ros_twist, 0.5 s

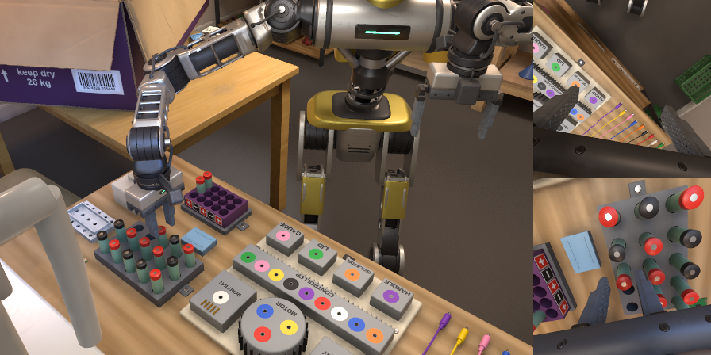R 441 -446 87, -1 1 -100, 84 -55 -1, 34. L 392 99 322, 0 0 -100, 0 100 0, 110. Base. Camera 1165 -178 797, -79 -5 -62, -8 100 1

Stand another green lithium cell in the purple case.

right_twist: {linear: {x: 0.001, y: -0.001, z: -0.027}, angular: {x: 0.00, y: 0.00, z: -0.04}}
right_gripper: {position: 0.034}
left_twist: {linear: {x: 0.000, y: 0.000, z: 0.000}, angular: {x: 0.00, y: 0.00, z: 0.00}}
left_gripper: {position: 0.110}
cmd_vel: {linear: {x: 0.000, y: 0.000}, angular: {z: 0.000}}
